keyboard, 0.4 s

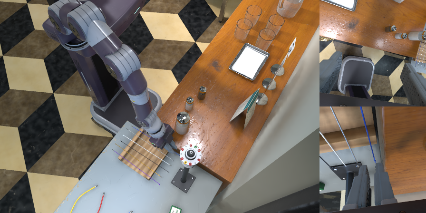R 31 1112 360, 45 85 -29, 55 0 84, 12. L 171 727 885, 12 91 -39, -49 -28 -82, 94. Base. Camera 1170, -2 89 45, 100 2 0

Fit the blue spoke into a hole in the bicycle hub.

R> d12 f28 s8
